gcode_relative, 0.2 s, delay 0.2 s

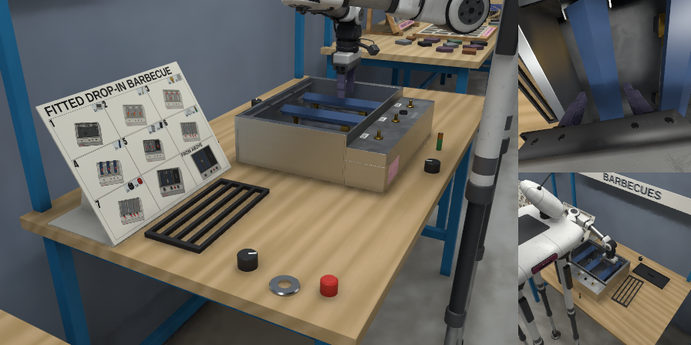R 549 -145 121, 0 0 -100, -1 100 0, 66. Base. Camera 39 1274 543, 45 -79 -42, -87 -49 -2

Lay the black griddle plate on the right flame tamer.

G91 G1 X17.2 Y-11.3 Z12.0 A0.0 B-0.1 C18.8 S60.5
